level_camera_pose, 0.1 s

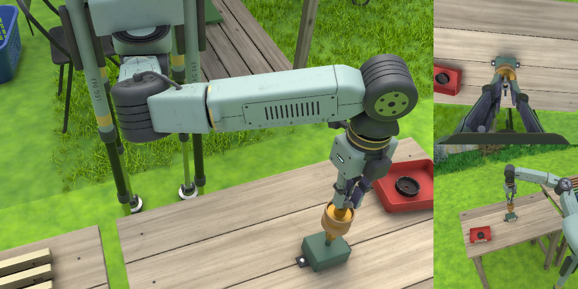R 231 596 439, 0 100 0, -92 0 -40, 16. Base. Camera 808, 0 72 69, 100 0 0
R558649360500600500408500460016 B500500500

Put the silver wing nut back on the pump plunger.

R558650360500600500409500460009
